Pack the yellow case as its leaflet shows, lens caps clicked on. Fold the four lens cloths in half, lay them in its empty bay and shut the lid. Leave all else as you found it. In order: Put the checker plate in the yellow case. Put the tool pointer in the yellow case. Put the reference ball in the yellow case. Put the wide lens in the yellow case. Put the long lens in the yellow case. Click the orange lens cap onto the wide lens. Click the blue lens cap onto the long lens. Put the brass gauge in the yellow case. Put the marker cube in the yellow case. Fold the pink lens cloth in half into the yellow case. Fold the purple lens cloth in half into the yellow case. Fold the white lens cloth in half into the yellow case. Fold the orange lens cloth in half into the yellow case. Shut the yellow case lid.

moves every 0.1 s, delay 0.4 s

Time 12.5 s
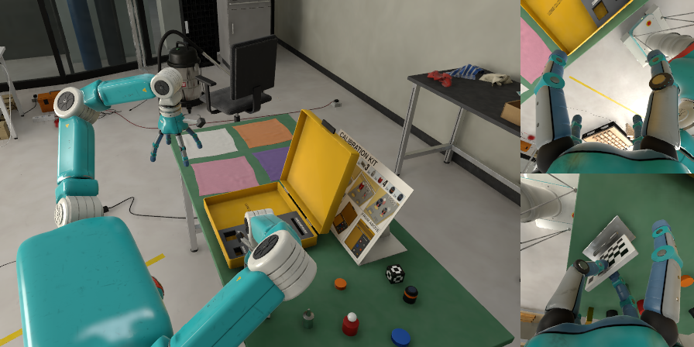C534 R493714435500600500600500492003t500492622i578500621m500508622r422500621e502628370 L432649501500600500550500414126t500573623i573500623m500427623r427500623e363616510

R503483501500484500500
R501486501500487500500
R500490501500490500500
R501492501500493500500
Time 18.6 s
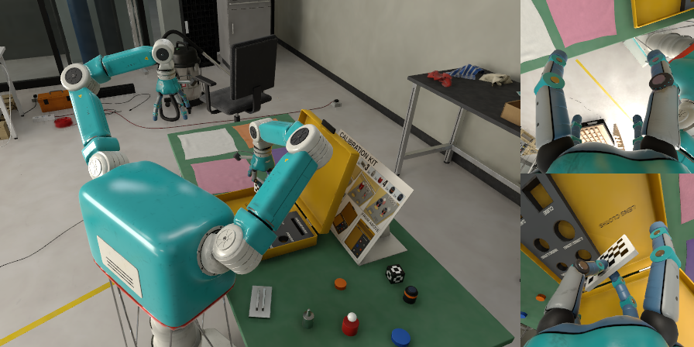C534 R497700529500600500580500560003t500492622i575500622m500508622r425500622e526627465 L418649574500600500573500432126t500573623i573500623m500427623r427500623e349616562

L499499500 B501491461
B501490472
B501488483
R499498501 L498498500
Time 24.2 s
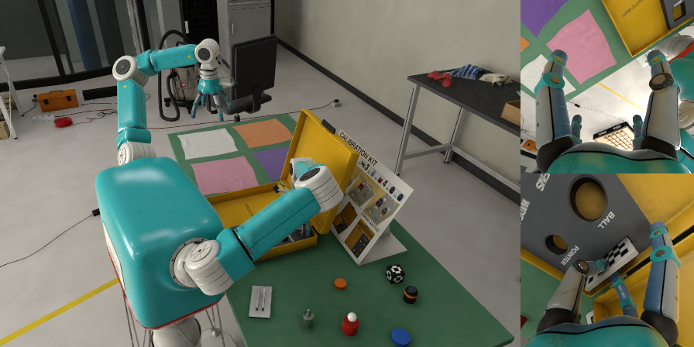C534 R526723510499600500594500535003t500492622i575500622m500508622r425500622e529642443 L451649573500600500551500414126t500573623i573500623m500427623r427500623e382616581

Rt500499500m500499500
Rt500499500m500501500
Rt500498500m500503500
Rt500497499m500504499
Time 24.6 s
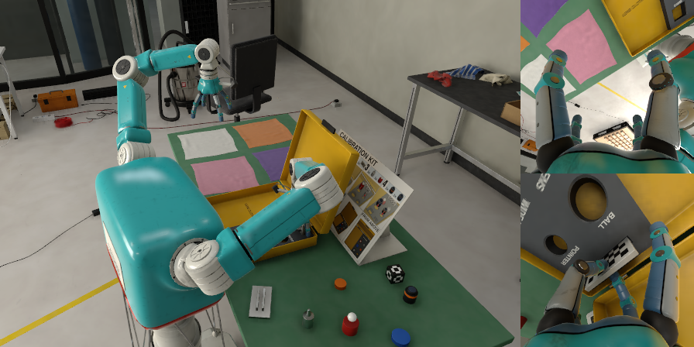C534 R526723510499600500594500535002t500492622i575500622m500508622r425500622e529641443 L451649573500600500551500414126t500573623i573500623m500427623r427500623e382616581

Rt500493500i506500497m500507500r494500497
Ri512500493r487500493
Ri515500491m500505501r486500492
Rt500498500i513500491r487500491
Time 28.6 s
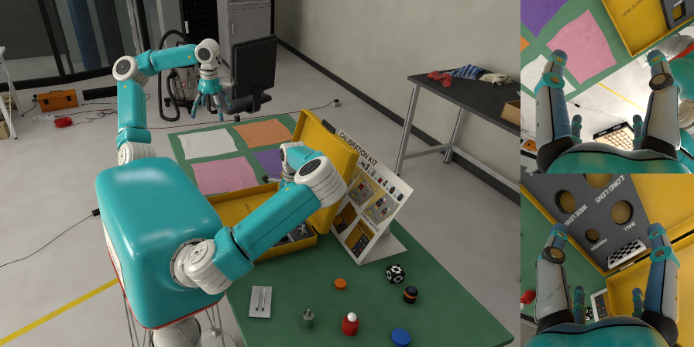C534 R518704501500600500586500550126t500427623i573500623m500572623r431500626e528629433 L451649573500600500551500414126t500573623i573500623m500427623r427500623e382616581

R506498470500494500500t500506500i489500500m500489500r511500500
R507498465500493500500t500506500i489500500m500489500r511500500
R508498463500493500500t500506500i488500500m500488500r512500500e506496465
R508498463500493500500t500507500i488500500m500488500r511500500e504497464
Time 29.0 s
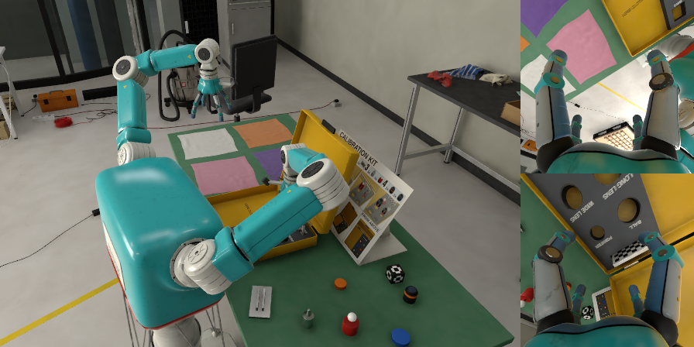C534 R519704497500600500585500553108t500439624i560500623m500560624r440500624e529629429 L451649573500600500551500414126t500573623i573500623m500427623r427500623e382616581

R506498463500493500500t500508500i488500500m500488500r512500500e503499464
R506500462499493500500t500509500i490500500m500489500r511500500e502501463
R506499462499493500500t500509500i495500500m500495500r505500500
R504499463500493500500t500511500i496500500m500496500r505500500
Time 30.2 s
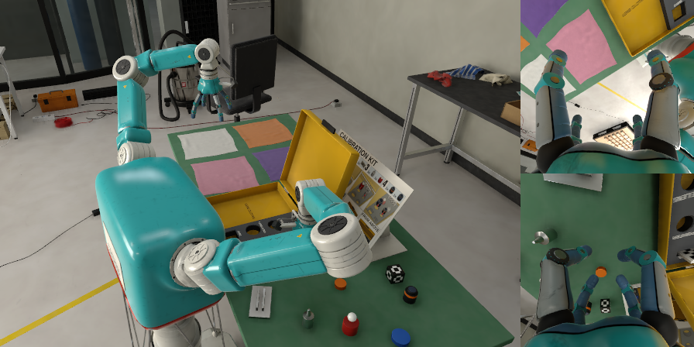C534 R526705453501600500565500576052t500463623i528500622m500528622r472500622e531631382 L451649573500600500551500414126t500573623i573500623m500427623r427500623e382616581

R499505463499491500500
R499507464500492500500
R499511471500494500500
R498514479499496500500
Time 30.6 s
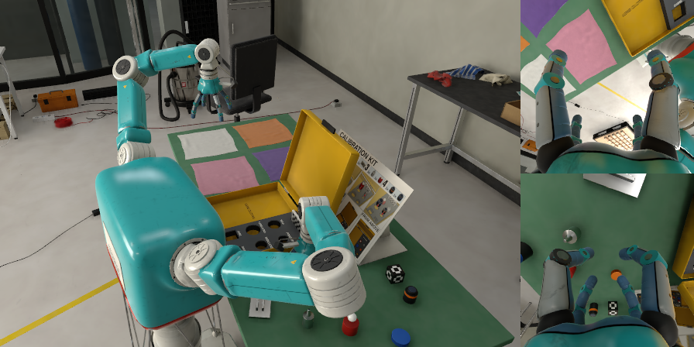C534 R526706435501600501555499584051t500467623i532500623m500532623r468500623e524636364 L451649573500600500551500414126t500573623i573500623m500427623r427500623e382616581

R498513488499497500500
R498510493500497500500
R499505496
hold
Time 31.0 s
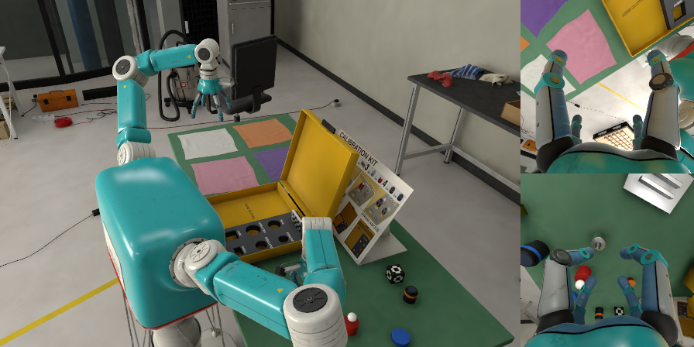C534 R526710421500600501545499589052t500467623i532500623m500532623r467500623e515642350 L451649573500600500551500414126t500573623i573500623m500427623r427500623e382616581

R500499500
hold
hold
hold
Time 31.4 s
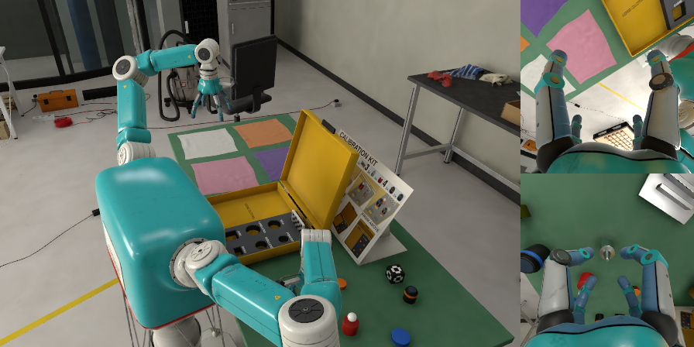C534 R525715417500600500541500591052t500467623i532500623m500532623r467500623e513644347 L451649573500600500551500414126t500573623i573500623m500427623r427500623e382616581

R500502500
R500506500
R500510500
R500513500
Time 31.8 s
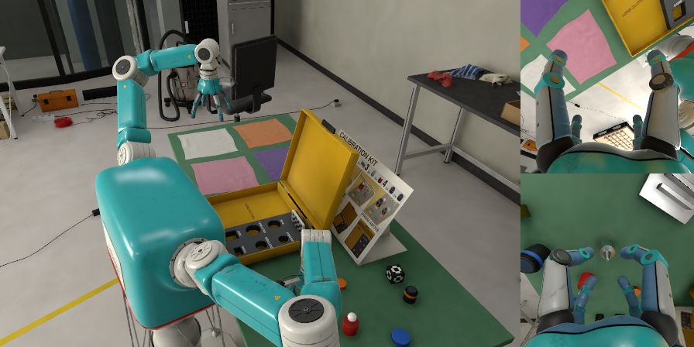C534 R525715417500600500541500591052t500467623i532500623m500532623r467500623e513644347 L451649573500600500551500414126t500573623i573500623m500427623r427500623e382616581

R501517500t500504499i494500499m500494499r506500499
R501519500t500503500i497500500m500497500r503500500
R500518500t500502500i496500500m500497500r503500500e507499507
R499515500t500506499i491500498m500491498r509500498
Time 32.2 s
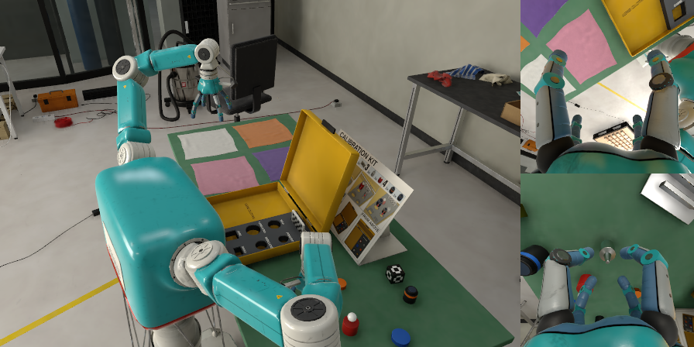C534 R525718417500600500541500591052t500467623i532500623m500532623r467500623e514644348 L451649573500600500551500414126t500573623i573500623m500427623r427500623e382616581

R499510500t500500501i499500500m500499500r501500500
R499508499t500505499i493500498m500493498r507500498
Rt500500501i503500501m500503501r497500501
R500500500
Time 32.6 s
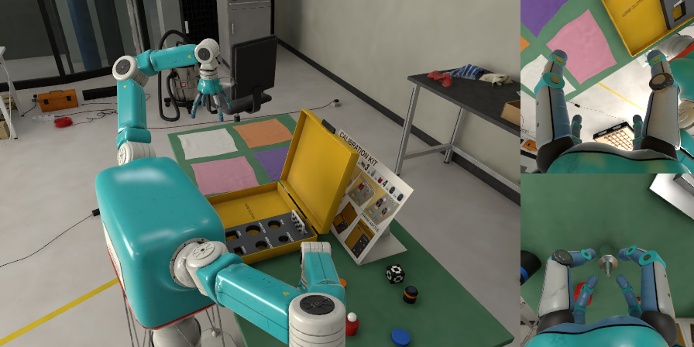C534 R526726417500600500541500591046t500470623i529500623m500529623r471500623e517645350 L451649573500600500551500414126t500573623i573500623m500427623r427500623e382616581

hold
hold
Rt500504500i497500501m500497501r503500501
Rt500505500i496500501
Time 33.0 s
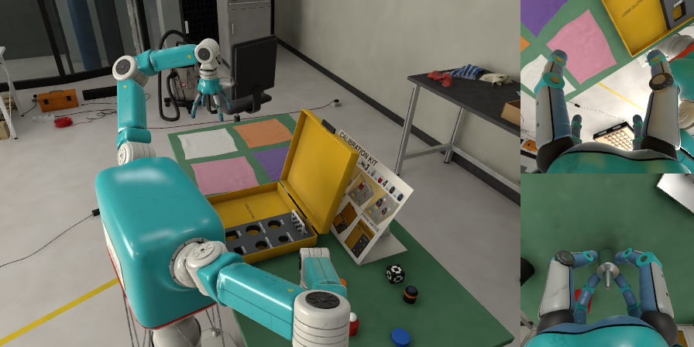C534 R526730417500600500541500591037t500474622i524500622m500524622r476500622e518645352 L451649573500600500551500414126t500573623i573500623m500427623r427500623e382616581

Rt500505500i495500500m500496500r505500500
Rt500505500i494500500m500494500r506500500
Rt500505500i494500500m500494500r506500500
Rt500501500i496500500m500495500r505500500
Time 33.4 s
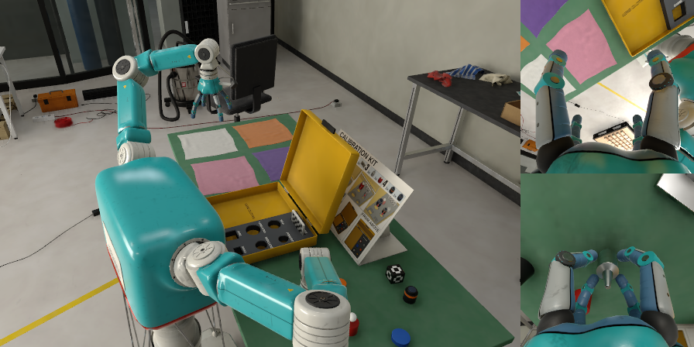C534 R526730417500600500541500591042t500473623i527500623m500528623r472500623e519645352 L451649573500600500551500414126t500573623i573500623m500427623r427500623e382616581

Ri499500499m500494500r506500500
Rm500497500r506500500
Rt500505498i493500497m500496498r504500498
Rt500509496i486500495m500491495r509500495
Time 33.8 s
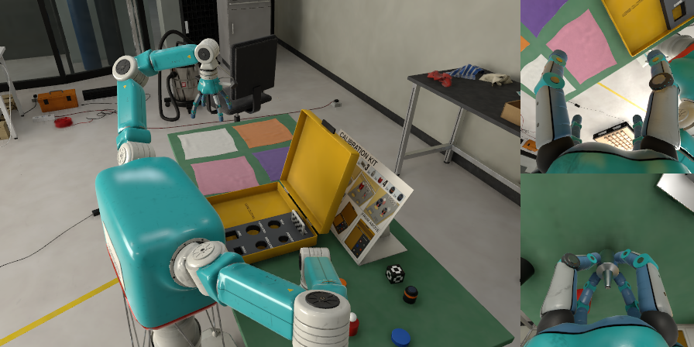C534 R526730417500600500541500591029t500479624i522500624m500521623r479500623e518645352 L451649573500600500551500414126t500573623i573500623m500427623r427500623e382616581

Rt500511496i483500494m500488494r511500494
Ri485500494
hold
Rt500509496
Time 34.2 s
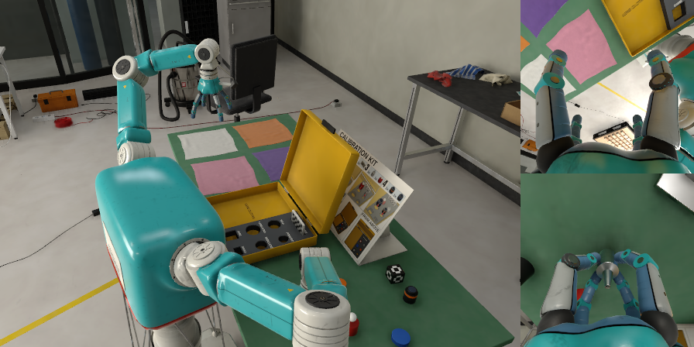C534 R526730417500600500541500591027t500478624i522500624m500519624r482500624e518645352 L451649573500600500551500414126t500573623i573500623m500427623r427500623e382616581

hold
R500498500
R500492500
R500485500
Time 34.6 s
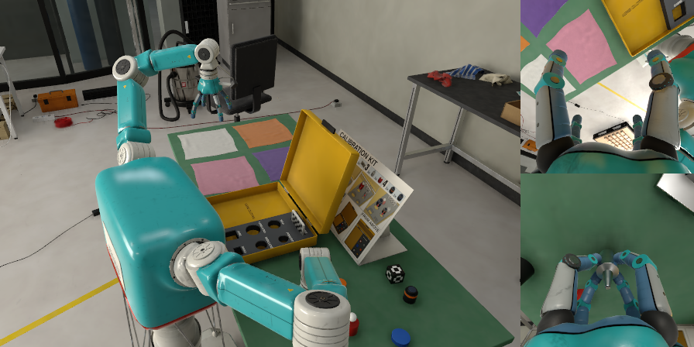C534 R526730417500600500541500591025t500480623i521500624m500518623r482500623e519645352 L451649573500600500551500414126t500573623i573500623m500427623r427500623e382616581

R500478501
R500471501
R501463504t500510496i484499493m501487494r513499494
R500460509t500511495i482499492m501486493r514499493
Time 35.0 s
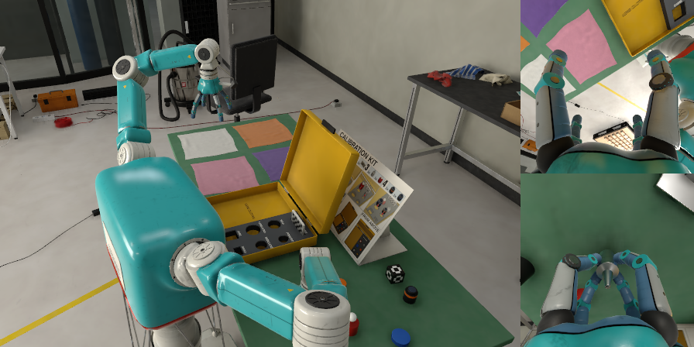C534 R526729417500600500541500591025t500480623i521500624m500518623r482500623e518645351 L451649573500600500551500414126t500573623i573500623m500427623r427500623e382616581

R497468522t500513494i481499491m501484492r516499492
R494480534i481499491m501484492r516499492
R492490541i481499491m501485492r516499492e525480542
R491496542i481499491m501485492r515499492e524481547
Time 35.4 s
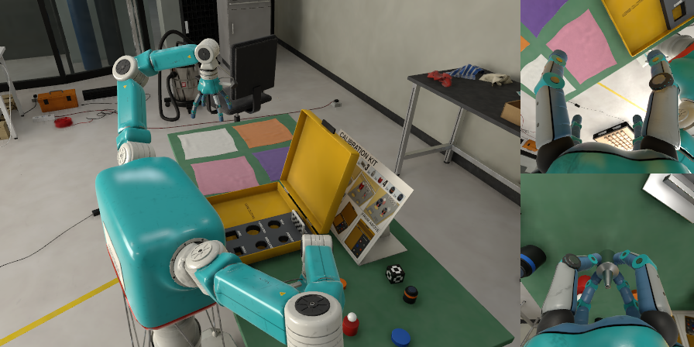C534 R526717418500600500541500591025t500480623i521500624m500518623r482500623e515643349 L451649573500600500551500414126t500573623i573500623m500427623r427500623e382616581

R490497543e522484549
R490498543i481499491m501485493r515499492e518487549
R490498543i481499491m501485493r515499492
R491497543i481499491m501485493r515499492
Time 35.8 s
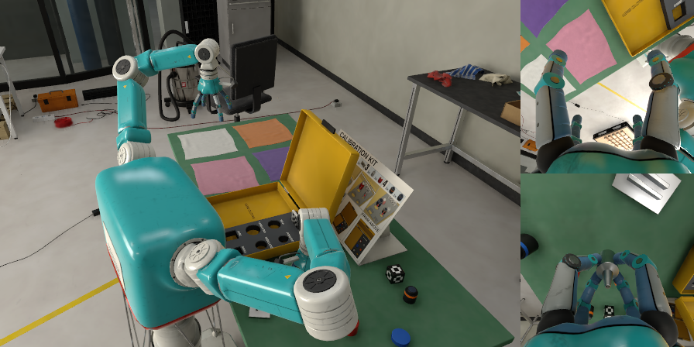C534 R525708431500600500541500591024t500480623i521500624m500518623r483500623e522637360 L451649573500600500551500414126t500573623i573500623m500427623r427500623e382616581

R491497542i481499491m501485493r515499492
R490498542i481499491m502485493r515499492
R490498542i481499491m502485493r515499492e501495547
R491498542i481499491m502485493r515499492
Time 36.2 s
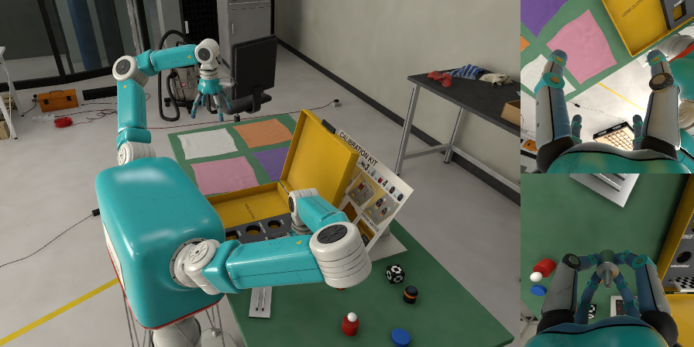C534 R521708449500600500541500591024t500480623i521500624m500518623r483500623e531631382 L451649573500600500551500414126t500573623i573500623m500427623r427500623e382616581

R491497542i481499491m502485493r515499492
R491498542i481499491m502485493r515499492
R490501542i481499491m502485493r515499492
R491506539i481498491m502485493r515499492e493506540
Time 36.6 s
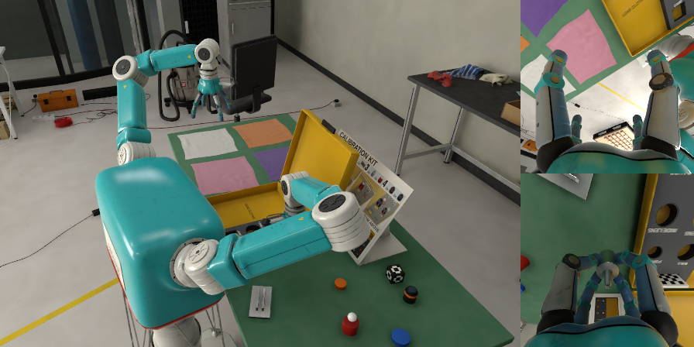C534 R517708468500600500541500591024t500480623i521500624m500518623r483500623e534629402 L451649573500600500551500414126t500573623i573500623m500427623r427500623e382616581

R494514526i481498491m502485493r515498492
R497520512i481498491m502485493r515498492
R499520503i481498491m502485493r515498492
R499514500i481498491m502485493r515498492
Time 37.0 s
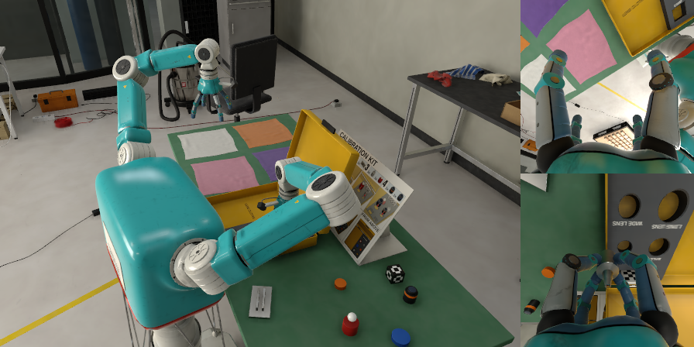C534 R514708486500600500541500591024t500480623i521500624m500518623r483500623e532630421 L451649573500600500551500414126t500573623i573500623m500427623r427500623e382616581

R499507500i481498491m502485493r515498492
Ri481498491m502485493r515498493
Ri481498491m502485493r515498493
Ri481498491m502485493r515498493
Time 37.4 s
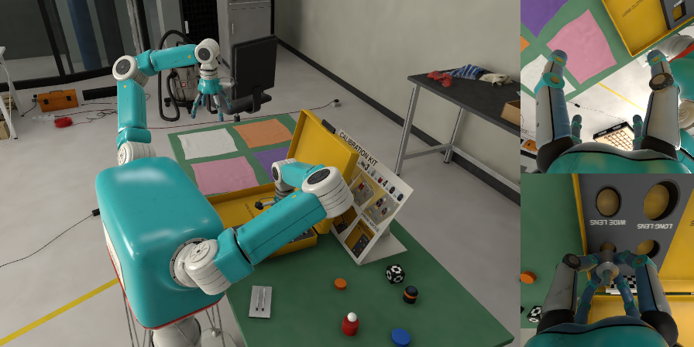C534 R512716494500600500541500591024t500480623i521500624m500518623r483500623e532634430 L451649573500600500551500414126t500573623i573500623m500427623r427500623e382616581

Ri481498491m503485493r515498492
R499500499i481498491m503485493r515498492
R499502499i481498491m503485493r515498492
R499503500i481498491m503485493r515498493
R499503500i481498491m503485493r515498493
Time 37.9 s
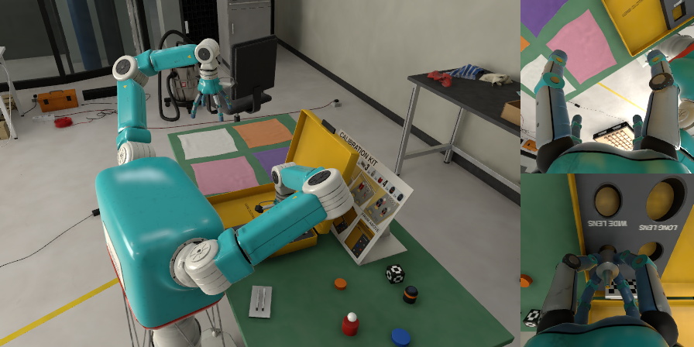C534 R512718494500600500541500591024t500480623i521500624m500518623r483500623e532636431 L451649573500600500551500414126t500573623i573500623m500427623r427500623e382616581

R499504500i481498491m503486493r515498493
R499504499i481498491m503486493r515498493
R500503499i481498491m503486493r515498493
R500503499i481498491m503486493r515498493
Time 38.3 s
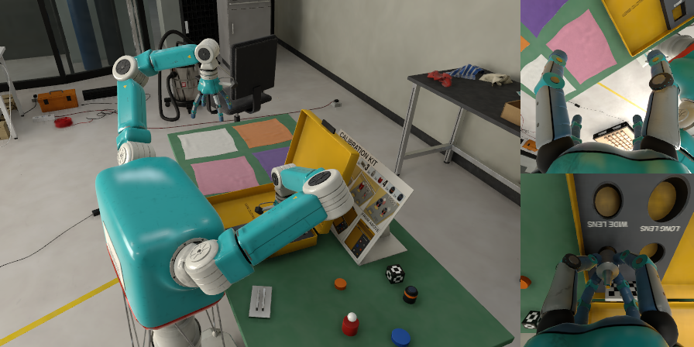C534 R512720494500600500541500591024t500480623i521500624m500518623r483500623e532636431 L451649573500600500551500414126t500573623i573500623m500427623r427500623e382616581

R499503500i481498491m503486493r515498493
R499503500i481498491m503486493r515498493
R499504499i481498491m503486494r515498493
R499504499i481498491m503486494r515498493
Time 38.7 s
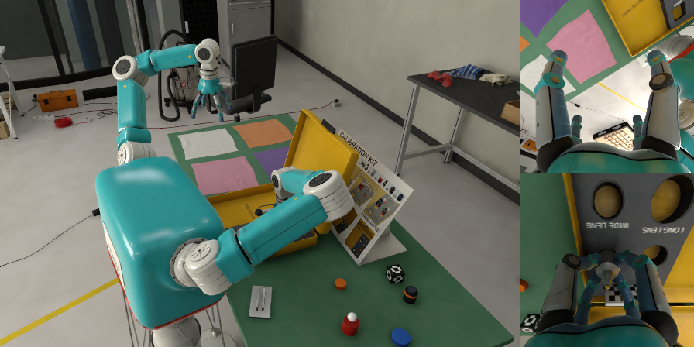C534 R512722494500600500541500591024t500480623i521500624m500518623r483500623e533638432 L451649573500600500551500414126t500573623i573500623m500427623r427500623e382616581

R499503500i481498491m503486494r514498493
R499503500i481498491m503486493r515498493e498500504
R499502499i481498491m503486493r515498493
R499501499i480498491m503486493r514498493
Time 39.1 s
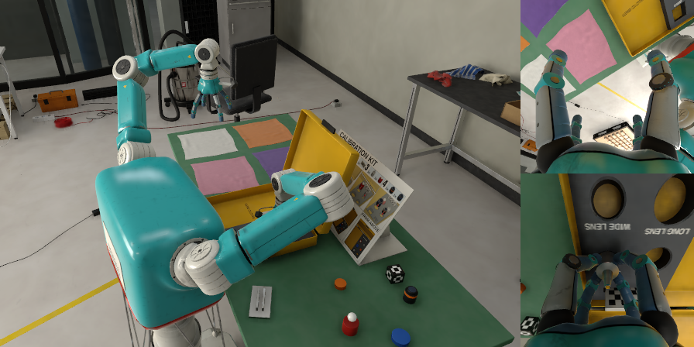C534 R512725494500600500541500591024t500480623i521500624m500518623r483500623e533639432 L451649573500600500551500414126t500573623i573500623m500427623r427500623e382616581

R499501499i480498491m503486493r514498493
Ri481498491m503486493r514498493
R499500499i481498491m503486493r514498493
R499501499i481498491m503486493r514498493
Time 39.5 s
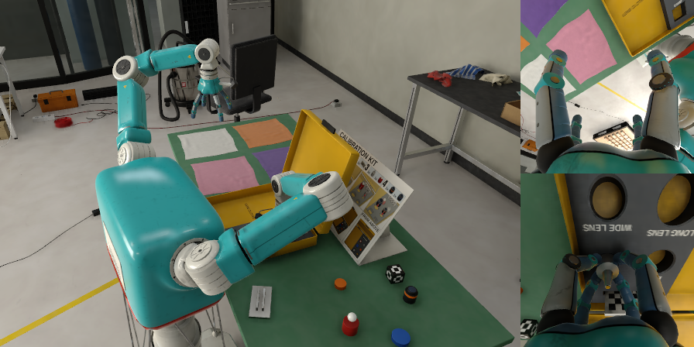C534 R512726494500600500541500591024t500480623i521500624m500518623r483500623e533639433 L451649573500600500551500414126t500573623i573500623m500427623r427500623e382616581

Ri481498491m503486493r514498493
R499498499i481498491m503486493r514498493
Ri481498491m503486493r515498493
Ri481498491m503486493r514498493
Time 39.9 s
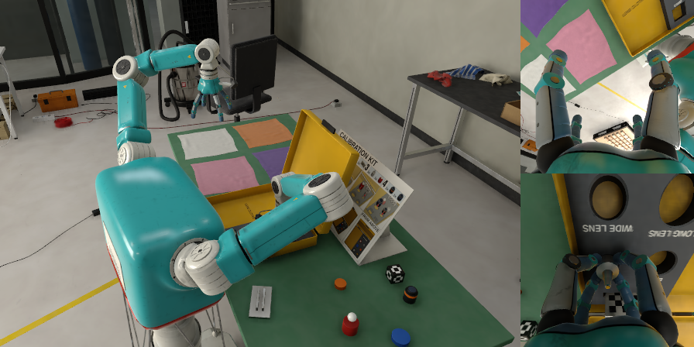C534 R512727494500600500541500591024t500480623i520500624m500518623r483500623e533640433 L451649573500600500551500414126t500573623i573500623m500427623r427500623e382616581

Ri481498491m503486493r514498493
Ri481498491m503486493r514498493
Ri481498491m503486494r514498493
Rt500509496i487498495m502491496r510498496
Rt500502499i497500499m501498499r502500499
Rt500499500i501500500m500501500r499500500
Rt500498500i502500500m500502500r498500500
R499499500t500497500i503500500m500503500r497500500
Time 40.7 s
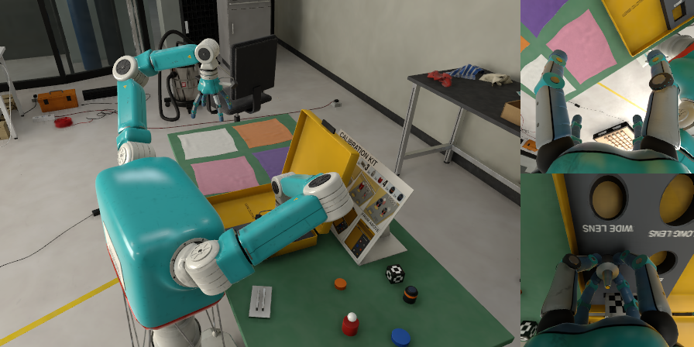C534 R512727494500600500541500591025t500480623i520500624m500518623r482500623e533640433 L451649573500600500551500414126t500573623i573500623m500427623r427500623e382616581

Rt500495500i505500500m500505500r494500500
Rm500505500r494500500
Ri505500499
hold
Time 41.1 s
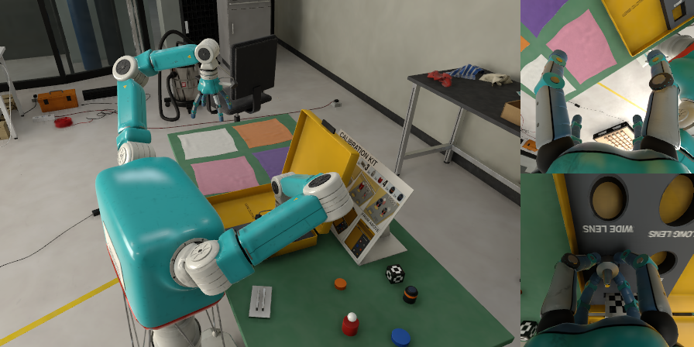C534 R512727494500600500541500591029t500478623i522500624m500521623r480500624e533640433 L451649573500600500551500414126t500573623i573500623m500427623r427500623e382616581

Ri501500500
Ri499500500
hold
hold
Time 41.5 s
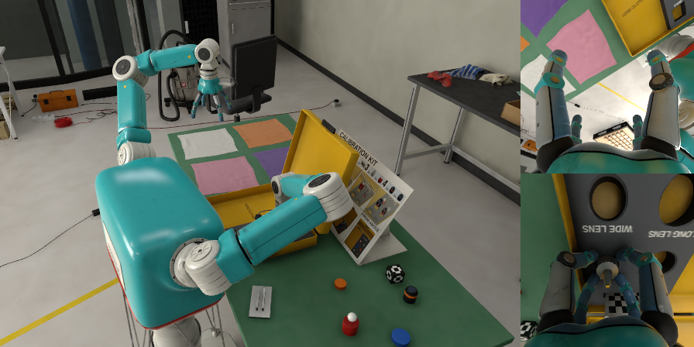C534 R512727494500600500541500591038t500474624i526500624m500525623r475500624e533640433 L451649573500600500551500414126t500573623i573500623m500427623r427500623e382616581

R499493499
R499486499m500501500r499500500
R500478500
R500472499t500499500i501500500m500502500r498500500
R502466494
R506464487t500497500i503500500m500502500r498500500
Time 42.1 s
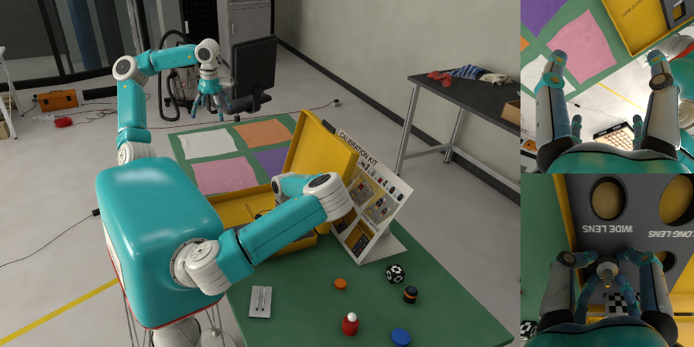C534 R512727494500600500541500591039t500473624i527500623m500526623r474500624e533639433 L451649573500600500551500414126t500573623i573500623m500427623r427500623e382616581

R512474476i502500500e502485470
R517487467t500497500i503500500m500502500r498500500e505491463
R519495462e506497460
R520498461t500498500i502500500m500503500r498500500e506501459
